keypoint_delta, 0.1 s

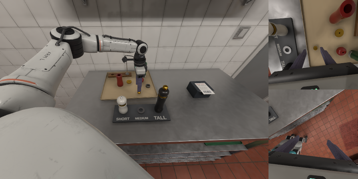R 475 180 -24, 0 100 0, 81 0 -59, 128. L 29 417 479, -1 100 -1, -11 1 99, 64. Base. Head 36 43. Camera 504, 0 68 73, 100 0 0

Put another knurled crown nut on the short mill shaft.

R500500500 L506518510492499500510501503 B500500500
